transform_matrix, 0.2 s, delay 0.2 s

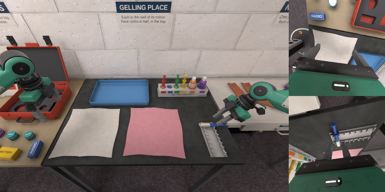R 508 -354 866, 0 49 -87, -100 -1 0, 30. L 495 393 966, 0 0 -100, 100 1 0, 110. Base. Head 0 44. Camera 136 0 1386, 72 0 -70, 0 -100 0
right matrix: 0.009 -1.000 -0.004 0.508 -0.869 -0.010 0.495 -0.354 -0.495 -0.001 -0.869 0.866; gripper: 0.030
left matrix: -0.012 1.000 -0.001 0.495 1.000 0.012 -0.005 0.393 -0.004 -0.001 -1.000 0.966; gripper: 0.110
base: 0.000 0.000 0.000
head: 0.001 0.770

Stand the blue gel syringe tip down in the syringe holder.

right matrix: 0.004 -1.000 -0.005 0.507 -0.866 -0.007 0.499 -0.351 -0.499 0.002 -0.866 0.862
left matrix: -0.012 1.000 -0.001 0.495 1.000 0.012 -0.006 0.393 -0.006 -0.001 -1.000 0.966
head: 0.002 0.769
